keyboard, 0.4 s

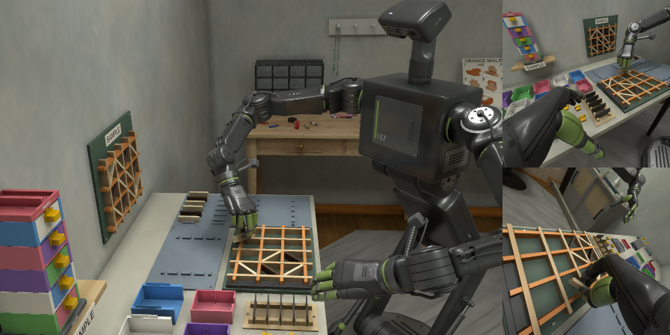R -30 670 1132, -1 100 -8, 54 -6 -84, 3, tips 15 37 124, 23 56 125, 7 55 125, -10 35 62, -21 40 54. L 180 586 767, -3 85 53, 97 16 -20, 96, tips 15 12 123, 21 -106 124, 4 -106 125, -13 -107 122, -28 -104 102. Base. Camera 731, -1 38 92, 100 2 0

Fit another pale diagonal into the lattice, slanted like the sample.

R> d11 f5 s51 q5 x3 L> s1
